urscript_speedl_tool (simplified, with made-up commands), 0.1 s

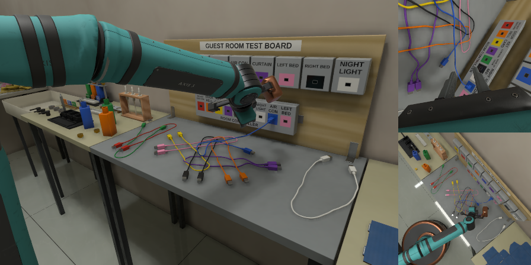R 123 292 785, 9 68 72, -35 -66 67, 38. Camera 446, -2 39 92, 100 5 0

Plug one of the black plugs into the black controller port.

speedl(in_tool([0.073, -0.021, -0.014, 0.33, 0.32, 0.55]), a=5)
rq_move(167)
